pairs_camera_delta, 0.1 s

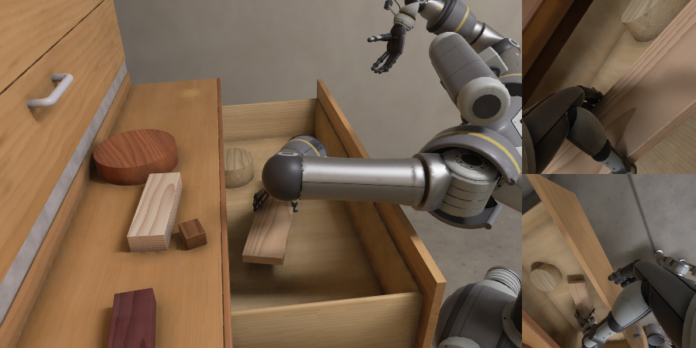R 340 -361 1340, -84 51 -20, 31 74 60, 81, tips 13 -11 103, 18 85 105, 3 90 105, -10 90 102, -24 88 86. L 44 94 1240, 0 90 45, 98 9 -19, 81, tips 13 13 102, 18 -97 99, 3 -95 102, -10 -95 100, -24 -88 86. Camera 796, -5 -85 -53

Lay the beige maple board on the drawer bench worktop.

R: position x=+0 y=+0 z=+0 thumb thumb_x=+0 thumb_y=+0 thumb_z=+1 index index_x=+0 index_y=+3 index_z=-1 middle middle_x=+0 middle_y=+0 middle_z=+0 ring ring_x=+0 ring_y=+0 ring_z=+0 little little_x=+0 little_y=+0 little_z=+0 | L: position x=-4 y=-31 z=-20 rotation rx=-0.3 ry=-1.5 rz=-0.8 thumb thumb_x=-4 thumb_y=-24 thumb_z=+3 index index_x=+0 index_y=+16 index_z=+5 middle middle_x=+0 middle_y=+12 middle_z=+2 ring ring_x=+1 ring_y=+9 ring_z=+3 little little_x=+0 little_y=-1 little_z=+0
